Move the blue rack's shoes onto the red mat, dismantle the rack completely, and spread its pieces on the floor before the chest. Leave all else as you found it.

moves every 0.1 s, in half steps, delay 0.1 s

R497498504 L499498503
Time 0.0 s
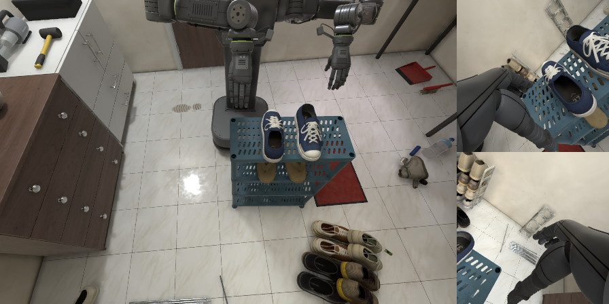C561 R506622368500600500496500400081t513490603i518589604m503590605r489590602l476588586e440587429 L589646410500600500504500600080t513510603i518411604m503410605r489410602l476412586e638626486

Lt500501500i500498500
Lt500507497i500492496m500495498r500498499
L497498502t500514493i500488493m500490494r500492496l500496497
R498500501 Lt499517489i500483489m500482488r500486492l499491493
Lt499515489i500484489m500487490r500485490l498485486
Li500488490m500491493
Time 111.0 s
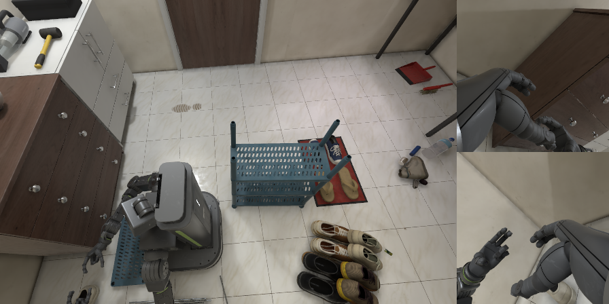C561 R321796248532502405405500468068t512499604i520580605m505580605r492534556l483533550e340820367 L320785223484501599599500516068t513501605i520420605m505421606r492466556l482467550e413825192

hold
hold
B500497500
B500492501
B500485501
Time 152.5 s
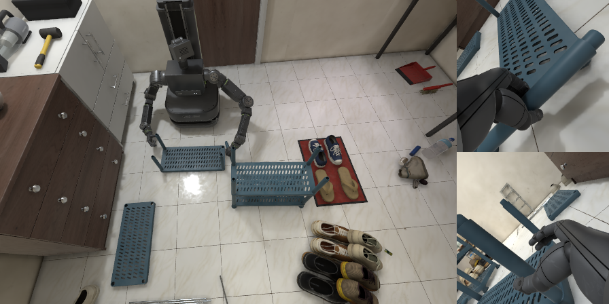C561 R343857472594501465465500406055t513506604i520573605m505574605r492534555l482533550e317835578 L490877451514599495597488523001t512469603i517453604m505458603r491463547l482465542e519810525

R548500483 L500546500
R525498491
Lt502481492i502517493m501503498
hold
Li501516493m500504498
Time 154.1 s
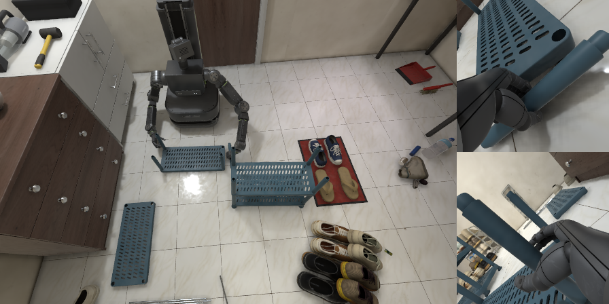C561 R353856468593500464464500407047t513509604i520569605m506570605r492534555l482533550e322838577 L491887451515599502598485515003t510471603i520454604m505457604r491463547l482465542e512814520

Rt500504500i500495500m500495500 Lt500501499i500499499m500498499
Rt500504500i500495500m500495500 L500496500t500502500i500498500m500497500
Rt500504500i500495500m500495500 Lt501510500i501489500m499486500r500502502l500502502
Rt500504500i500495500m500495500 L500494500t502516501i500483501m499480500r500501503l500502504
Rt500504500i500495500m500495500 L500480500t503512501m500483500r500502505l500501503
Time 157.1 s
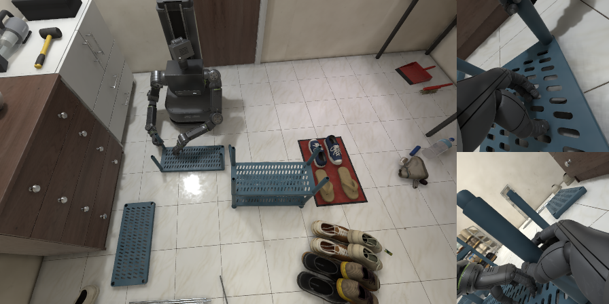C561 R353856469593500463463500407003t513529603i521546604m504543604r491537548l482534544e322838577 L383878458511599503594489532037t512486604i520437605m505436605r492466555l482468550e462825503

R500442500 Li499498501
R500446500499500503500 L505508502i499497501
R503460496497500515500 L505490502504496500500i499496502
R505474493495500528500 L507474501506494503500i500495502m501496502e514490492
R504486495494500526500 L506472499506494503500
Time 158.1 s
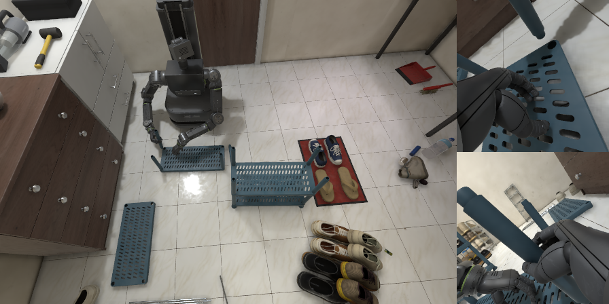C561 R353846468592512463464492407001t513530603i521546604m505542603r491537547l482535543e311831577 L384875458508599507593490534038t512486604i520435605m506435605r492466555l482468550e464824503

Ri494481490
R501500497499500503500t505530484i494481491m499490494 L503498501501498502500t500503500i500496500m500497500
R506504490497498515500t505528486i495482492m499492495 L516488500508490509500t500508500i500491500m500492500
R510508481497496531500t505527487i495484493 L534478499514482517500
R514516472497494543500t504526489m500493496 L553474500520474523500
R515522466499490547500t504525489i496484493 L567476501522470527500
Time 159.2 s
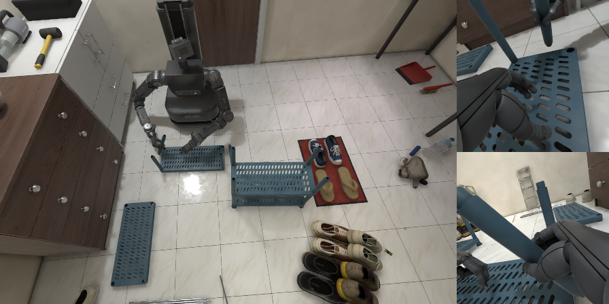C561 R358855458584547473481479404002t512530603i521546605m506543604r491537547l482536542e297821558 L401869459479595523582503558054t512494604i520427605m506427605r492466555l482468550e484828512

R500534459503474542500i497485493 L610490491517468530500
R494532460503472542500i497485494 L613492489517466530500
R491530464502470540500 L615492488515466531500
R489528467503466537500i501486494m500496497 L616494486515466531500
R488524470502466536500t503522491i496484493 L615494484515466531500
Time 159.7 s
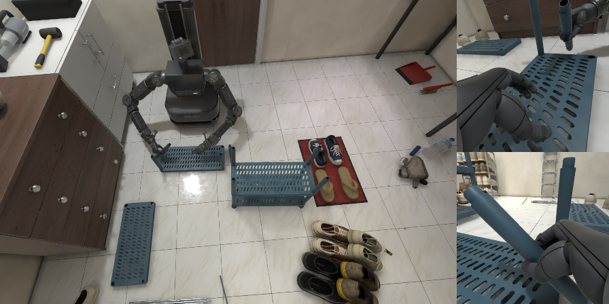C561 R358863450570571488507477403001t514530603i520547605m504542603r491536547l482536542e292810538 L424866457454585526564511576054t512494604i520427605m506427605r492466555l482468550e500829524

R484520472501464534500 L616494481513468532500
R482518476500464532500 L615492479513468532500
R478514480499462531500 L614492478513466532500
R476512486498462529500 L611492477511466533500
R472508491495460528500i493486493m500494497 L607492474510466531500
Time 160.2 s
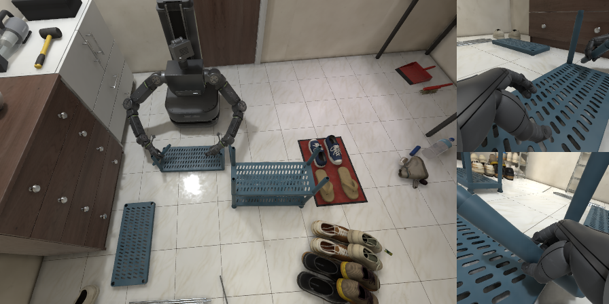C561 R354869445551586505537483409001t513529603i524544604m505543604r491537547l482536542e296811528 L447864453430569520540514590054t512494604i520427605m506427605r492466555l482468550e508828535

R471508493494460526500 L603492472510468531500
R469506497494458526500t505523490 L600490469510468531500
R468506500493458525500i500487495m500496497 L596490467510468534500e497500499
R465504503492458523500t504523490i502488496m500497498 L588490464510468534500
R464506506491458521500 L581490461508468535500
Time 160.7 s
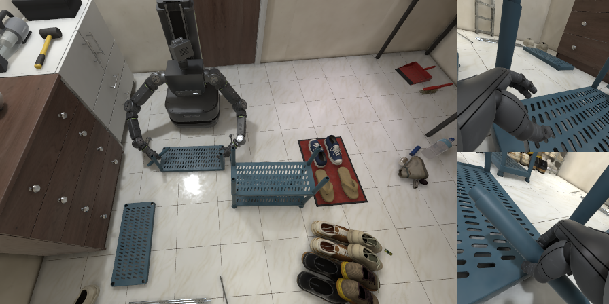C561 R347871444531594514565490425000t514530603i516546604m505541603r491536547l482536542e300811522 L469862446413549506514513598054t512494604i520427605m506427605r492466555l482468550e509829538

R465506508490456519500t502522491i497485493 L573488459508468535500
R468510509489456518500 L566488458508468535500
R469512510486456517500 L554488458506470536500
R470516512485456515500t503521491i502487495 L540490457506470536500
R473522513485456515500 L517492456504470537500
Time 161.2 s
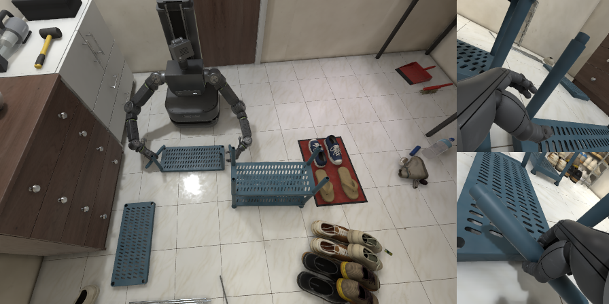C561 R339873445513598513586495450000t513531603i515547604m505541603r491536547l482536542e301810519 L485858437404525487488508599054t512494604i520427605m506427605r492466555l482468550e506830534

R478528510486456512500i501486495 L493492456502472536500
R484536509485456511500i497485494 L464494461501478530500
R488542507484458509500 L441496464501486522500
R492548507487466505500 L423498470501492513500
R496550505490478503500t502521491i503487495 L421498473
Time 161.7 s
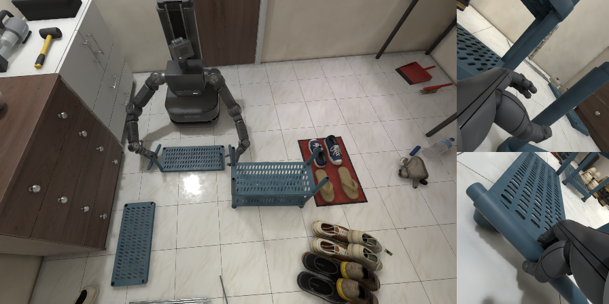C561 R334880447501600504598499480001t513531603i515547605m505542603r491536547l482536542e304812516 L482856428405503470470501595054t512494604i520427605m506427605r492466555l482468550e498833530

R499536503 L442498482
Ri501485493 L469498490
hold
R500500500
Ri501486495
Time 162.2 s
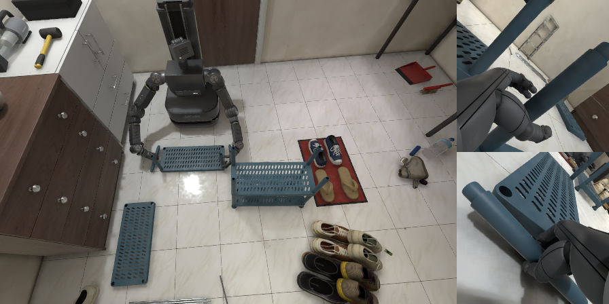C561 R334887448500600500600500490000t512531603i516546604m505542603r491536547l482536542e308815515 L472856424405500469469500595054t512494604i520427605m506427605r492466555l482468550e492836529

Ri502488496
Rt501511496i502493498m500498499 L499498503t500493500i500506500m500505500
Rt499500500i499499499m500499500 L496498505
R500496500t500499500i497500499m500501500 L496500505m500505500
Rt500499500i497501500 Lt500495500i500505500m500505500e505498504
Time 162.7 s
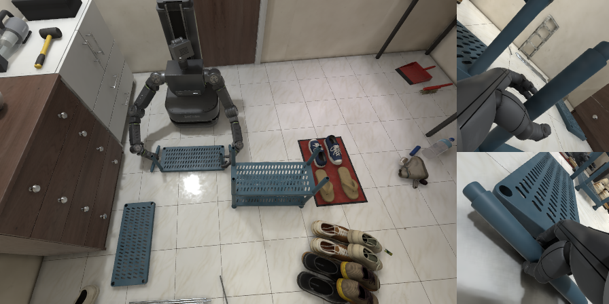C561 R334887448500600500599500490002t512530603i517547605m505543604r491536547l482536542e308815515 L472856424405500469469500595046t512490604i520431605m506431605r492466555l482468550e492836529

Rt501499500i499501500m500502500 Lt500496500i500505500m500505500
R500496500t500498500i499503500m500504500 Li500505500m500505500
Rt501490501i500510501m500517501r500500502l500499501 L498498501t500497500i500505500m500505500
R500496500t501484501i501515501m500519501r500498505l501498504 Lt500497500i500505500m500505500
R500488500t501487501i503512501m500518501r500499503l501498506e494490497 Lt500497500i500505500m500505500
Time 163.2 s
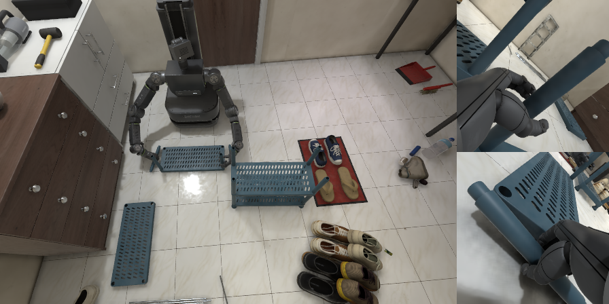C561 R334887448500600500599500490007t512527603i515550604m505545604r491536547l482536542e308814515 L471856424405500469469500595035t512485604i520437605m506437605r492466555l482468550e493836529

R500474500i503507500m500509501r501498505 Lt500497500i500505500m500505500
R507452501499502498500t500498501r500500503l500500502 Lt500497500i500505500m500505500
R524428502498506492500i502501500l500500501 Lt500497500i500505500m500505500
R552420503495510487500t500501500i502501500r500500502l500500501 Lt500497500i500505500m500505500
R585430505495514482500l500499502 Lt500496500i500505500m500505500
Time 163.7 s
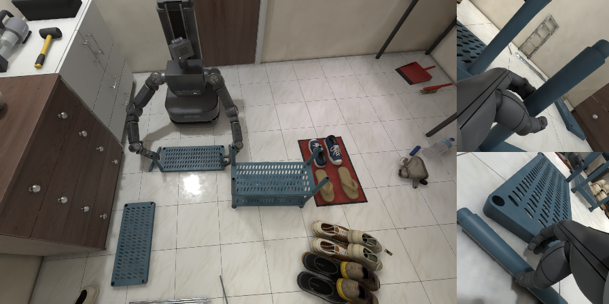C561 R335880448501600499599499489039t513513605i518564605m505565605r491535553l482533548e304811516 L471856424405500469469500595022t512480604i520446605m506445605r492466555l482468550e493836529

R612448504495516482500l500500501 Li500505500m500505500
R629464501495516482500r500500501l500500501e506510499 Lt500496500i500505500m500505500
R635474500496514484500 Lt500496500i500505500m500505500
R639480498497514486500 Lt500496500i500500499m500505500
R639486495496514489500 Lt500501500i500500499m500506500
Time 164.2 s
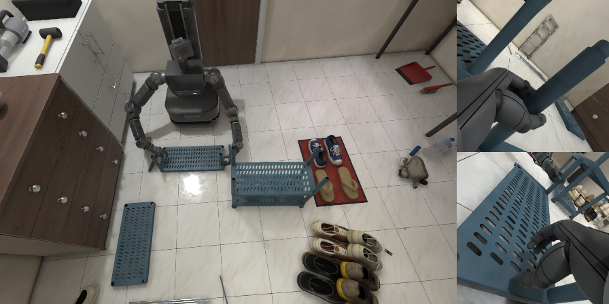C561 R358869448511599495597488478038t513514604i520565605m505565605r492534555l482533550e302811519 L471856424405500469469500595012t513476604i520451606m506452605r492466555l482468550e493836529

R640490492497514490500 Lt501492498i499506498m499503498
R639494491498514492500r500499500 Lt502478492i497513496m499509494r500500498l500499499
R640496488498514492500 Lt504466484i496519492m498514490l501500498
R641498485498514492500 Lt505465482i496519491m498515490r500500498
R640502484498514492500e584524458 Lm498514491r500500498l501500498
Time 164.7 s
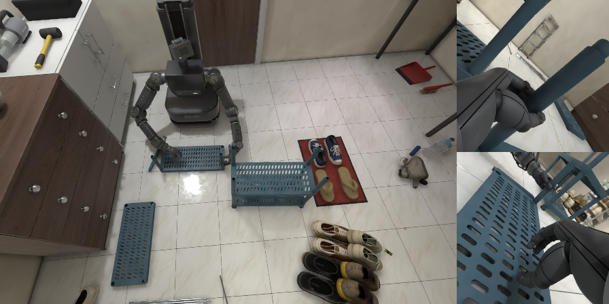C561 R387867446517598492593481469038t513514604i520565605m505565605r492534555l482533550e313817512 L471856424405500469469500595006t513473604i519454605m506456604r492466553l482467549e493836529

R641504481499514494500 Lm498513492r500500498l501500498
R639508477499516494500 Lr500500498
R638512476498516497500 Lr500499498l500500498
R636514469498518497500
R631522468500522500500
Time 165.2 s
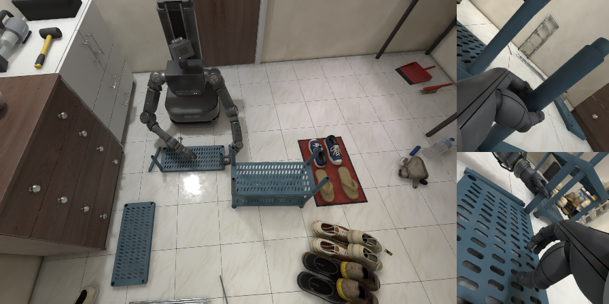C561 R414868442521597490589477460038t513514604i520565605m505565605r492533555l482533550e333822503 L471856424405500469469500595003t513472603i519454604m505458604r492465551l483467546e493836529

R623534466502526503500 Lt504468483r500499498l500499498
R596544471500524504500
R558548481500516504500
R523542492 L501488502
R506526499 L501470502
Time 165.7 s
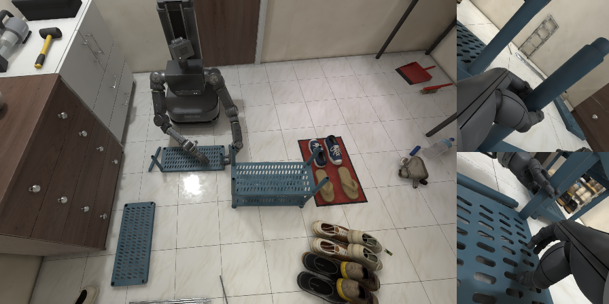C561 R440876435518598489581479446038t513514604i520565605m505565605r492533555l482533550e358824500 L471856424405500469469500595003t513471603i519454604m505458604r492463548l482466544e493836529

R500514500 L500452500
L499438498
R498504501499502498500t499499501 L496450497502504492500
R497486502502504495500 L496464493505508481500
R497478502502504492500t499499501 L495478491507510475500
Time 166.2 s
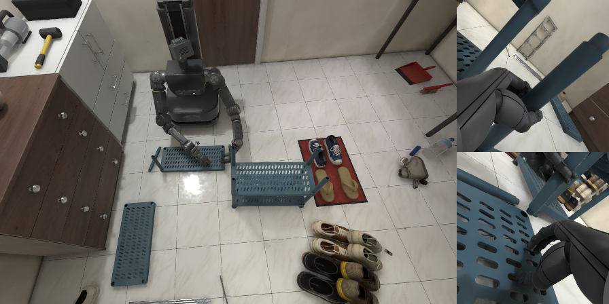C561 R441878435517598489581479444037t513515604i520565605m505565605r492533555l482533550e361824500 L471848424405501469469500595001t511470602i519454604m505458603r492463548l482466543e497834532

R496478500
L499494498
L500496500501502497500
hold
hold
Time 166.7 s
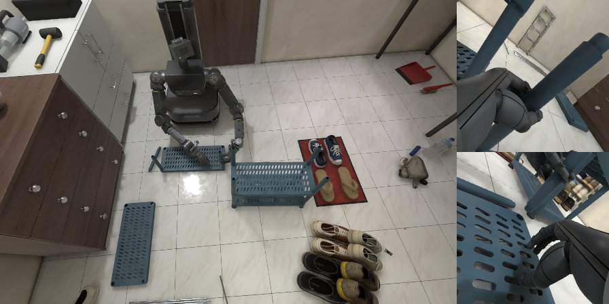C561 R440875435520597489579477443039t512514605i520565605m505565605r492533555l482533550e358824500 L470846423404512473473500596001t511470602i519454604m505458603r492463548l482466543e502831530

hold
hold
hold
L498496501
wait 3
R487488505509506488500t500498500i500502500m500502500 L492504491503504485500t505472486m499511493r500501499l500499499
R469478510519514476500t500493500i500508500m500507500 L485508481506510469500t504474488i498516493m499510494
R450472517524518468500t500492500i500508500m500508500 L478514473506512458500t504476489i498515494m499509495
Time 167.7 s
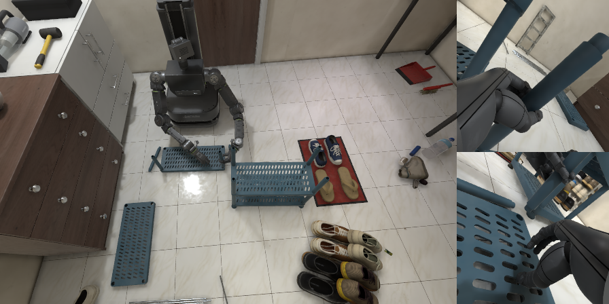C561 R440875435521597490579477443039t512514605i520565605m505565605r492533555l482533550e358824501 L470846423404513474474500596001t511470602i519454604m505458603r492463548l482466543e503830530

R435470523524520466500 L473520469506512453500i498514494m500508495
R419472527523520464500 L469524469505510451500t503477490i500516493m500507496e509460451
R406474532525522463500t500499499 L465526469505510451500t503478491i502515494e504460450
R395476534525522463500 L463528470503508452500i502513495
R388478533525522463500e394506560 L462530473503508452500t504478491
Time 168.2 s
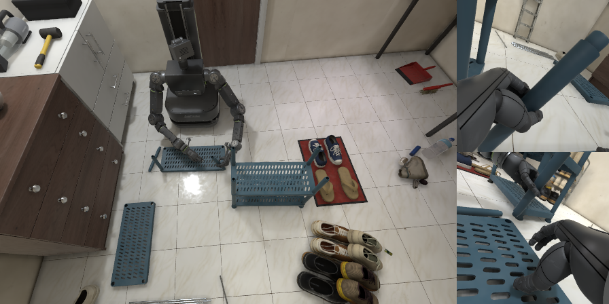C561 R427868440544590502562471427054t512506605i520573605m505573605r492533555l482533550e341830508 L464852417412545484483503598001t511470602i518455604m507459603r492464547l482465542e505822520

R382478532523522464500 L460530474502508451500
R377480530523522464500 L460532477502506451500t505478491
R372482526522522462500 L460534479502506451500
R369482523522524462500 L461536480502504451500t506479491i496513494
R368484519522524462500 L462538482502504451500
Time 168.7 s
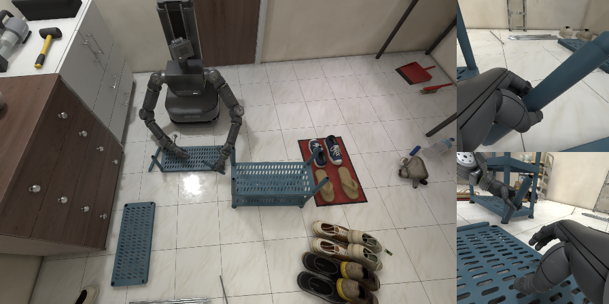C561 R405864446565576507543471414054t512506604i520573605m505573605r492533555l482533550e319830522 L457859412430571489489505599001t511470603i521456604m507458603r492464547l482465542e502816511

R369486512522524462500 L463540484502504451500
R370488506520524461500 L465542487500502452500t506478491i493513493
R371488499520524461500 L468544488499502450500
R375490490520524461500 L474546490499502450500
R380490482520524461500 L475548493502500451500i498513495m498505498
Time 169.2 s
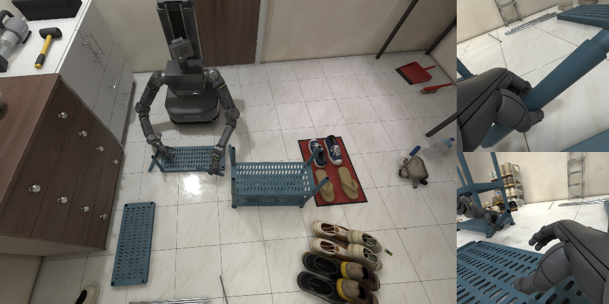C561 R375860449585552503517478404054t512506604i520573605m505573605r492533555l482533550e309830538 L450870409462592492494507600000t514470603i518456604m506459603r492464547l482465542e492814503

R386492472518526462500 L479552496502500451500
R393492464518526462500 L485554497501500453500i500512495m499502499
R401494450517526461500 L490556499500500463500
R411496440514526460500 L494554501500500475500t502480491
R427496424512526461500e534502438 L497538502t502480492i500515494
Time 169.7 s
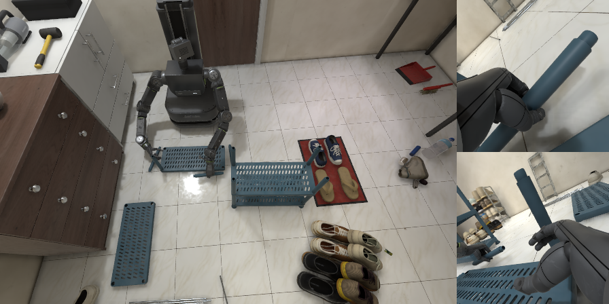C561 R352857442596527492495490401054t512506604i520573605m505573605r492533555l482533550e310831540 L447882407495600493497507600000t516470603i516454605m505460603r492464547l482465542e478816498

R448498415511524462500e543498421
R487498420505520468500e550500426
R526500435502516476500 Lt501480492i503514495m500502499
R559500453499510487500
R574498468 Li502516493
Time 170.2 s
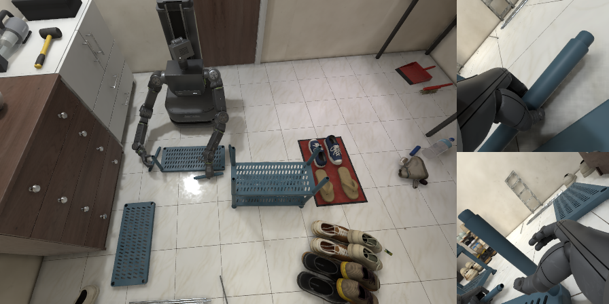C561 R344856426598503478478499402054t512506604i520573605m505573605r492533555l482533550e319832526 L446887407500600493497507600000t515469603i515453605m505460603r492464547l482465542e473817498

R556498482499502498500 Lt501481492i500517492
R532498491
hold
hold
hold
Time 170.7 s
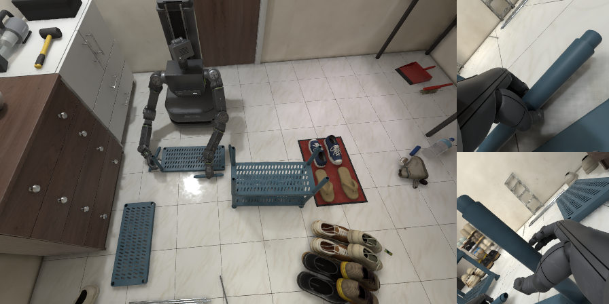C561 R353856422597500477477500403054t512506604i520573605m505573605r492533555l482533550e325834524 L446887407500600493497507600000t513470603i516455604m505459603r492464547l482465542e473817498

hold
R503498501t500506500i500495500m500495500 Lt501490497i501508497m500501499
R504498503 L500498500t501500500i500501500m500501500
Rt500506500i500495500m500495500 Lt500501500i500499500m500499500
Rt500505500i500495500m500495500 L500496500t500501500i499499500m500498500
Rt500504500i500495500m500495500 Lt500501500i499499500m500497500
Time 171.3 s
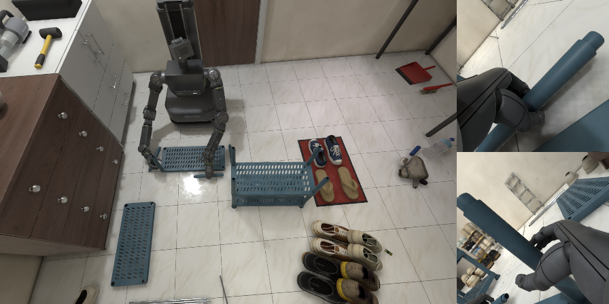C561 R354856422597500476476500403044t513512604i520568605m505568605r492533555l482533550e325834524 L446887407500600493497507600004t513472603i516453605m505458604r492464547l482465542e473816498

Rt500504500i500495500m500495500 L500496500t500501500i499498500m500497500
Rt500504500i500495500m500495500 L500496500t500509500i500491500m500486500r500501503l500501501
Ri500495500m500495500 L500494500t500517500i502485500m500481501l500501504
Rt500503500i500495500m500495500 L500482500t500514501m500481501r500502506
Rt500503500i500495500m500495500 L498466501i501491500l501501505
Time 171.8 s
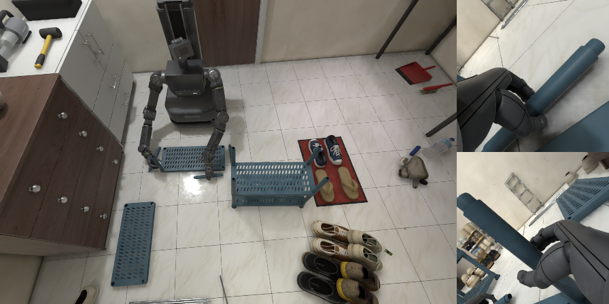C561 R354856422597500476476500403032t513517604i520561605m505561605r492533555l482533550e325834524 L446886407500600493497507600022t513480603i516445605m505446604r492465549l482466544e474816498

Rt500504500i500495500m500495500 L482444505502502503500t500501501i503496501r500500503e532484496
Rt500504500i500495500m500495500 L461430513505506509500t500498501r500500502l501501503
Rt500504500i500495500m500495500 L428436522505514509500r500500502
Rt500504500i500495500m500494500 L399452532501522511500i501500500
Rt500504500i500494500m500494500 L380470540498528508500l500500501
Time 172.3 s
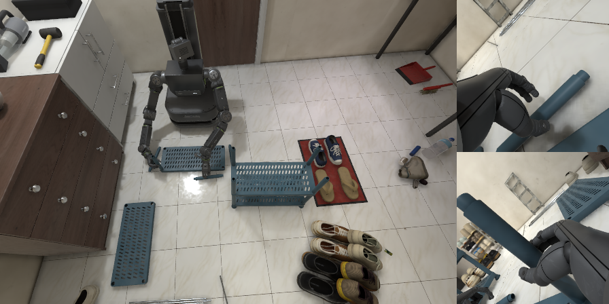C561 R354856422597500476476500403019t513522604i520553606m505553606r492533555l482533550e325834524 L438875410496600495502505600039t513486605i520435606m505435605r492466554l482468549e479814497

Rt500504500i500500499m500494499 L372480546495532507500r500500501
Rt500504500m500494499 L370488550494534506500e468510500
Rt500501500i500497499m500499499 L370494550493534504500e462510498
Rt501514496i498490498m500493497r500501499l501500499 L371498552492534502500e453510499
Rt503527488i497483494m499487492r500500498l501500498 L371502552491534500500e447512500
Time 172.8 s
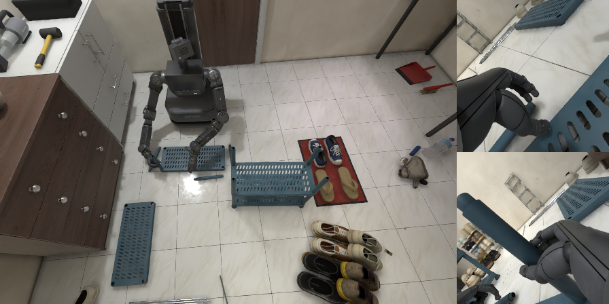C561 R354856422597500476476500403013t513524605i520551605m505548606r492533555l482533550e325834524 L411872419491599492525510596038t513486605i520435606m505435605r492466556l482468550e474816498

R500498500t505535481i496481492m499483490r500500497 L372506554488534500500e440514504
Rr500500498l501500498 L376514553487534498500e437514506
Rt504532483r500500498l500500498 L405526544488528495500
R500496500m500488493r500501498 L439536530490522494500
R500484500l500500498 L471534514
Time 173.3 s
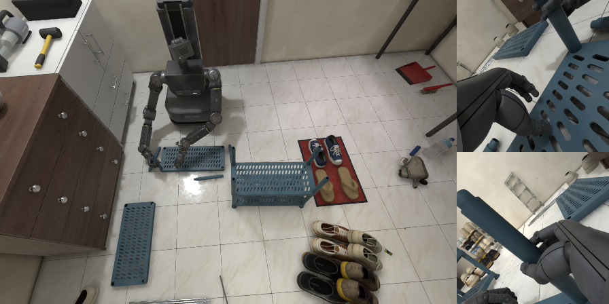C561 R354857422597500477477500403004t514528603i524545604m505543603r492535551l482533547e325834524 L386875429491599487547516587038t513486605i520435606m505435605r492466556l482467550e462819498

R500472500r500501498 L488526507
R501456502
R502442499i493484493r500501498l500501498 L501516502
R502452499502498508500 L501504502
R503460496504496516500 L503494501
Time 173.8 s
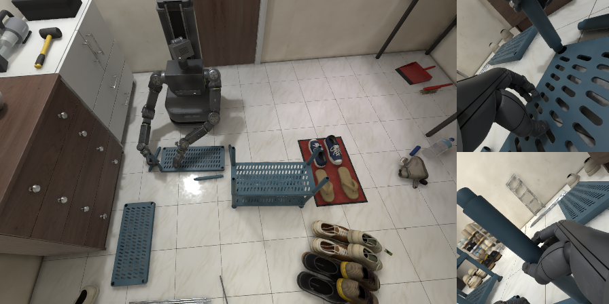C561 R354849422597500477477500403001t512531602i520546604m504542603r492537548l482534544e322834526 L384878431492599486550517585038t512486604i520435606m505435605r492466556l482467550e458820499

R502472499t505528485i498481491m500490494l500501499 L502492499
L502492499
Rm500492495
R500496500
hold
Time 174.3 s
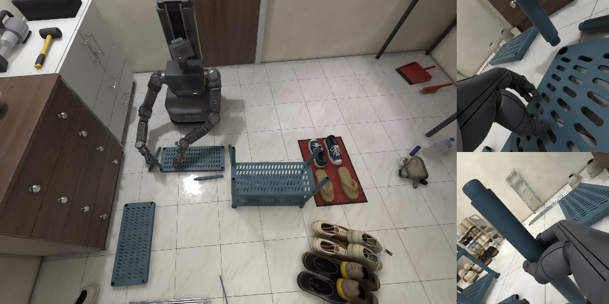C561 R354846421597507478478500402000t513532602i519546604m506541603r492537547l482535543e317831527 L384877431492599485550517585038t513486605i520435606m505435605r492466556l482467550e459820499

hold
hold
hold
R502498499
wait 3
R507496492504496516500t503525488i497483492m499494497 L502456499503496505500t500506500i500495500m500495501
R514496483506494531500t503523490i498484493m499495498 L503412498505492513500t500509500i500492500m500492501
R519498476507492542500t503521491i497485494m499496498 L509378495510488522500e548470480
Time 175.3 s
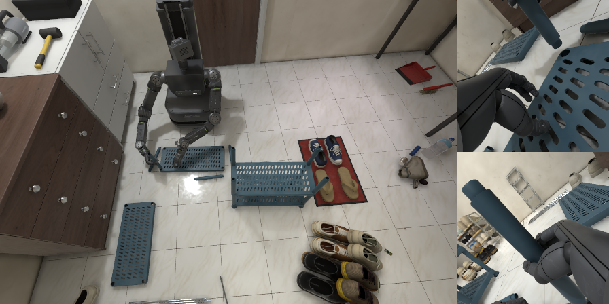C561 R355846420597512480479500402000t513532602i520546604m505542603r492537547l482535543e316830526 L384873430490598486549517586042t513488605i520433606m505433605r492466556l482467550e460819499

R524506473508490546500t503521491i497486494 L512366493514484529500m500496500e550468479
R527512471507490549500t503520491e481446449 L520362491517480534500e549466482
R532520471505492550500i496488494e489448449 L527362487518478536500
R534524471502492549500t504519492i500486494m500496498e500452447 L537364484519478538500
R537528472502492549500 L544368480519478538500
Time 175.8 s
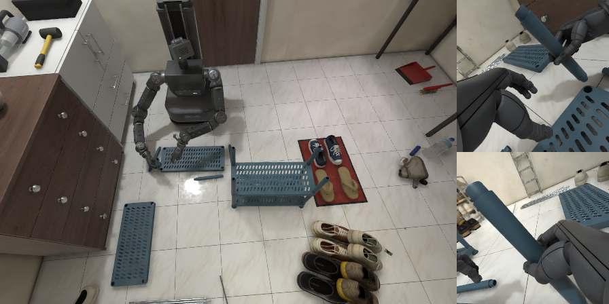C561 R361849415589544487486499401000t512531602i518546604m504542603r492537547l482535543e312820517 L387845429470595493533517593055t513495605i520427606m505427606r492466556l482467550e470813495

R538530474502492549500i497488495 L552374478520478539500
R539534476502492549500 L559378474520478539500
R542536477500494548500 L567386472518478540500
R541540479500494548500 L573392471517478539500
R540542482500494548500 L580400471515478540500
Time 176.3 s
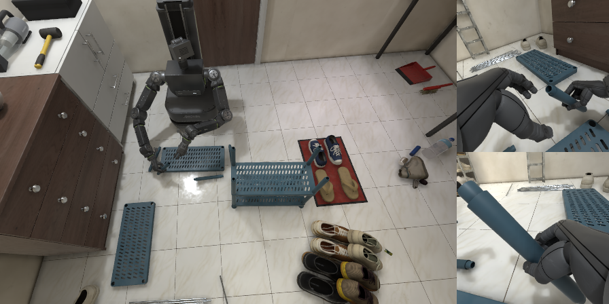C561 R369858410569572493493497400000t512531602i519545604m505542604r492537547l482535543e315812506 L398819424445583499513510599055t513495605i520427606m505427606r492466556l482467550e480808494

R540544485500496548500 L586408470515478540500
R538544486498496549500 L595418470515478540500
R537546488498496549500 L601424468515478540500e552486515
R534548490498496549500 L608434472514478541500
R530552492498496549500 L613444476512478542500
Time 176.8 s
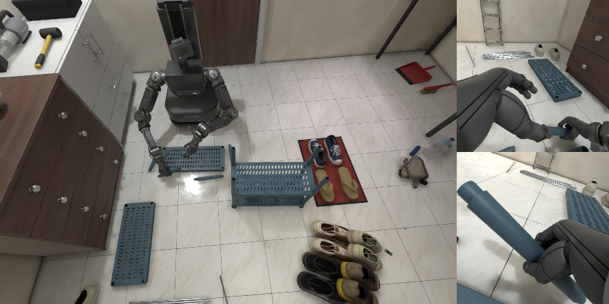C561 R375868407543590494497495400000t512531602i519545604m505542604r492537547l482535543e325810498 L415802418425567497497501600055t513495605i520427606m505427606r492466556l482467550e490805496

R525554495498498549500 L618458482512478542500
R521556497498498549500 L624470488510478543500
R516558500497500543500t504518493i497487494m500497498 L628486499507478542500
R510556501498500533500 L630502514506478543500
R505544502498500522500 L622524537502480540500
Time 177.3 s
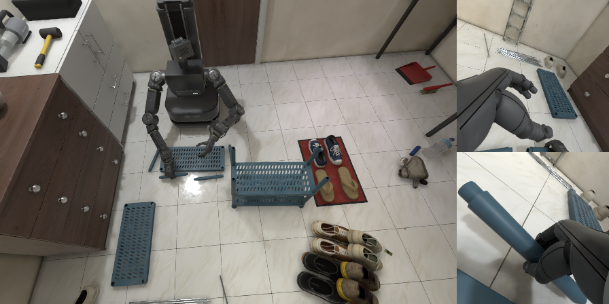C561 R379881405507600493502493400000t512531602i517546604m505542604r492537547l482535543e340812493 L443792414409539487481488597055t513495605i520427606m505427606r492466556l482467550e502807504

R502532503 L611542559498484538500
R501516502i501485493 L589558581494488533500
L567568595491494528500
L545574608488498523500
Rt503518493i499487494 L530576614486502517500
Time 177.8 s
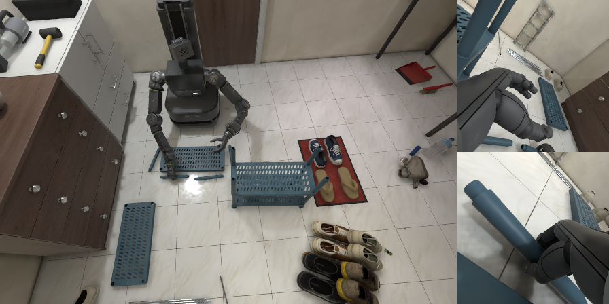C561 R380887405500600493502493400000t512531602i518545603m505542603r492537547l482535543e347814493 L463802428404514477475485596055t513495605i520427606m505427606r492466556l482467550e514818527

L514576618485506513500
L505574619485510511500
Ri501485494m500499500 L496574619484514509500
L491572620485516506500
L487570620485520506500
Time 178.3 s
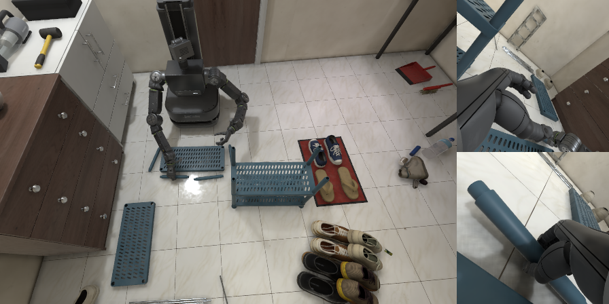C561 R380887405500600493502493400000t512531602i518545603m505542604r492537547l482535543e348814493 L466817453402503480480493598055t513495605i520427606m505427606r492466556l482467550e514829555

Rt502518493i497490496m499496498 L484566614486520503500
Rt503519492i496493497r500499499 L487546583489516501500
hold
Ri496490496 L495508516
hold
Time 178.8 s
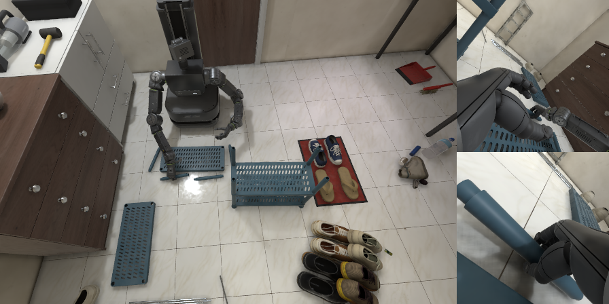C561 R380887406500600493502493400000t512531602i521545604m504543604r492536547l482535543e348814493 L464828471401500490490500599055t513495605i520427606m505427606r492466556l482467550e503836573

Rt504518493i497488495m500496498
hold
hold
Rt503514495i496491496m500497498
Rt501505498i498497499m500499499
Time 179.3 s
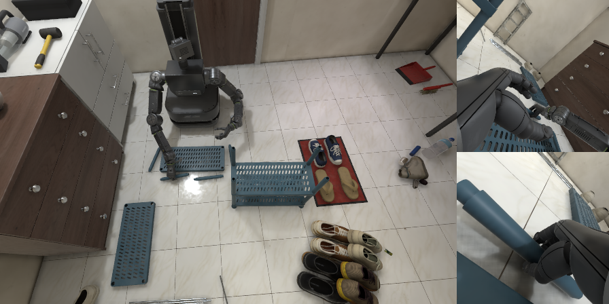C561 R380887406500600493502493400000t512531602i522544604m504543604r492536547l482535543e348814493 L464828471400500490490500600055t513495605i520427606m505427606r492466556l482467550e503836573

Rt500499500i500501500m500501500
Rt500499500i501501500m500501500
Rt500499500i500502500m500502500
Rt500499500i500502500m500503500
Rt500494500i500508500m500508500r500500501l500500501
